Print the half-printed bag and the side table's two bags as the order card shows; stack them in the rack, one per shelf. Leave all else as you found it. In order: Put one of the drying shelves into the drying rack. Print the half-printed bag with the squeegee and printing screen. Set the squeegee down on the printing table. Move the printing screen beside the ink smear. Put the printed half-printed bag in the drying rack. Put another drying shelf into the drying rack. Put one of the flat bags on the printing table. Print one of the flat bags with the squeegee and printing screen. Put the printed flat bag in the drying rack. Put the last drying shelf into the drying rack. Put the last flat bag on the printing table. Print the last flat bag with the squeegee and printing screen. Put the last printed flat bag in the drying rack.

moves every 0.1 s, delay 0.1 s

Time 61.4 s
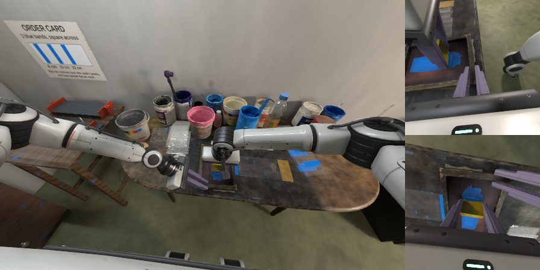C547 R518639328502598519401500512051e585549294 L505641312567574495492500400014e403543303 E506547

hold
hold
R501492497
R502481497 L500499500
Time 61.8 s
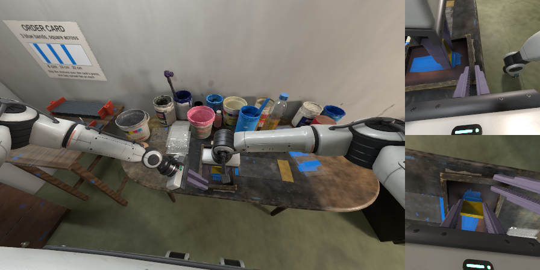C547 R518639327502598518401500512051e585549294 L505641312567574495492500400014e403543303 E506547

R506471499501500500500 L501491500
R513471495502500500500 L504482500
R526482491505500499500 L518483499
R536494488506500499500 L533491497501501499500
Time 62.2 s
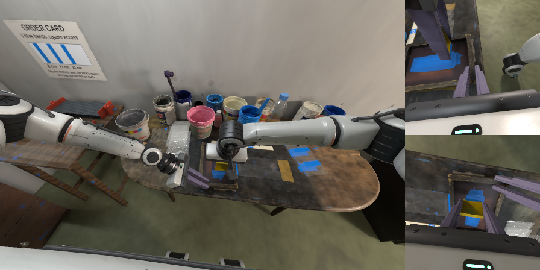C547 R525627324502597522401500512051e594542292 L508636311567574494492500400014e407537305 E506547

R539500487506500499500 L541497496
R534501488506500499500 L541499496
R521507492 L530505496
R510513497501501499500 L518511498
